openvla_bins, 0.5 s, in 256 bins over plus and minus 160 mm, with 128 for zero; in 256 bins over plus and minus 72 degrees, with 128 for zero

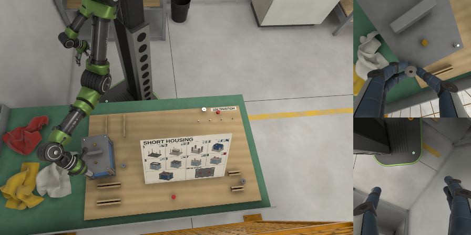R -632 -421 1604, -7 41 91, -76 57 -31, 126, tips 0 -75 146, 12 74 147, -12 74 147. L -420 248 1034, -7 41 91, 91 40 -11, 15, tips 0 16 144, 12 -17 146, -12 -15 146. Base. Camera 2075, 7 -41 -91

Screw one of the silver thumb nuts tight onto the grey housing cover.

128 128 128 128 128 128 255 128 128 128 128 128 128 128 128 128 128 128 128 126 139 154 0 128 128 128 128 129 127 128 127 129 128 128 128
